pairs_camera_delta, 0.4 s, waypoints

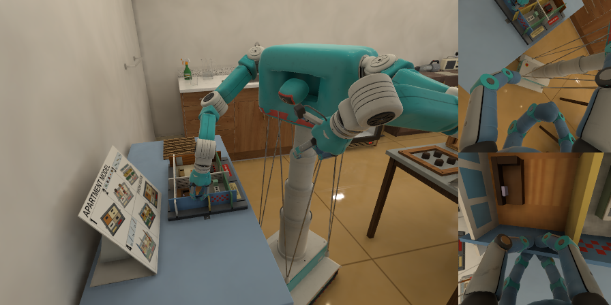R -126 177 996, -19 89 41, 83 37 -41, 7, tips 0 -11 121, 10 0 122, 0 10 121, -9 0 122. L 199 0 615, -21 40 89, -30 -89 33, 72, tips 0 102 102, 33 0 123, 0 17 79, -33 0 123. Base. Camera 681, -2 -89 -46

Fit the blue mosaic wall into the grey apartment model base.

R: position x=+0 y=+1 z=+1 rotation rx=+0.1 ry=+0.1 rz=-0.1 grip=+5 thumb thumb_x=+0 thumb_y=-3 thumb_z=+0 index index_x=+3 index_y=+0 index_z=+0 middle middle_x=+0 middle_y=+3 middle_z=+0 ring ring_x=-3 ring_y=+0 ring_z=+0 | L: position x=+0 y=+0 z=+0 grip=-1 thumb thumb_x=+0 thumb_y=+0 thumb_z=+0 index index_x=+0 index_y=+0 index_z=+0 middle middle_x=+0 middle_y=+0 middle_z=+0 ring ring_x=+0 ring_y=+0 ring_z=+0 | base forward=+0 left=+0 turn_left=+0.0
